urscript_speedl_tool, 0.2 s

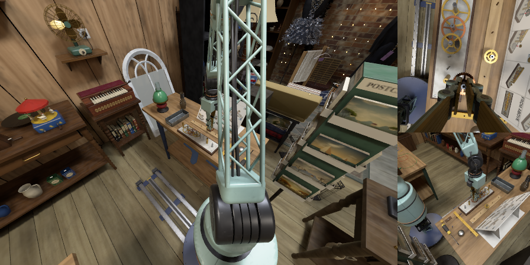R 86 654 732, 2 100 0, 67 -1 74, 11. Base. Camera 1598, 0 70 71, 100 0 0

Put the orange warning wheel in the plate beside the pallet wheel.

speedl(in_tool([0.152, -0.145, 0.008, 0.00, 0.00, 0.00]), a=5)
rq_move(255)
set_base([0.000, 0.000, 0.00])
